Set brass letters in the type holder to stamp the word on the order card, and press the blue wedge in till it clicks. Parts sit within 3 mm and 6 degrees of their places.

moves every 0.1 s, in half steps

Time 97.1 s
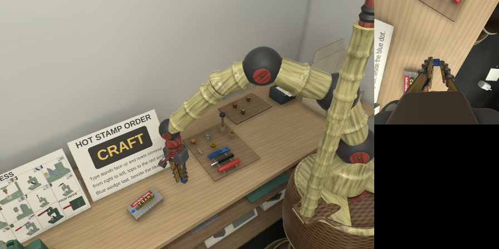C541 R471745442506600496581493442019e546608428

R378496456499522503500
R380496457499520503500
R380496457498520501500
R382500456499518503500
R385508457499512503500
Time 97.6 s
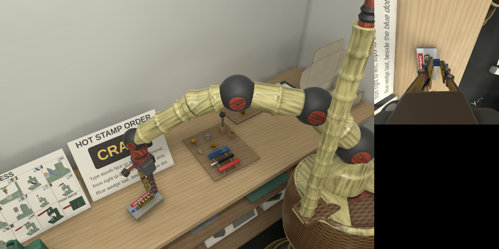C541 R439745430507600494570491429019e529627423

R398518463501508502500
R420532469
R448540479500502504500
R477538492
R497524499
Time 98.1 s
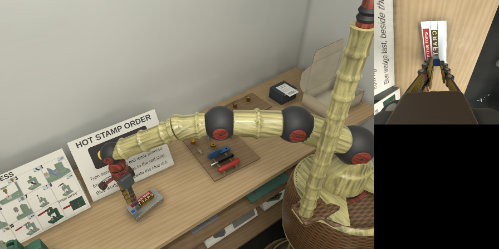C541 R421754423506600494567492426019e517650420

R505512502
R504502500
hold
hold
hold
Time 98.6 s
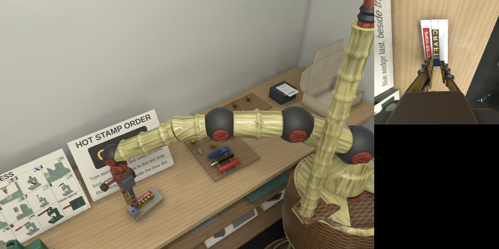C541 R421756424505600494567492426019e517651420

hold
hold
hold
R506494500
hold
R506494500
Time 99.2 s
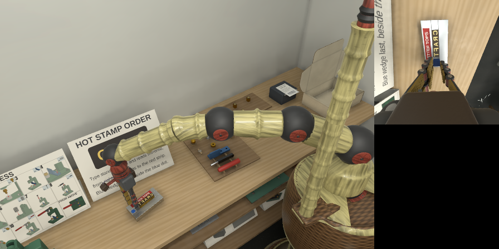C541 R421756424505600494567492426019e517651420

hold
hold
R504506498
R504516498
R506518498
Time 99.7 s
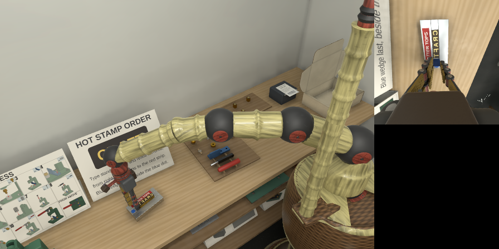C541 R421759424505600494567492426019e517652420

R506512498
R507506501
R510502502
R507502501
R506504498
